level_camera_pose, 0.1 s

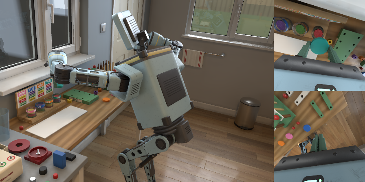R 69 577 2079, 0 100 0, 74 0 67, 3. L -482 671 1589, 0 100 0, 37 0 93, 57. Base. Camera 832, 3 39 92, 100 -9 0
R517644770500600500574500567003 L380668647500600500537500593057 B500500500

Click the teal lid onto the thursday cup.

R517644770500600500574500567006 L375673647500600500537500593050
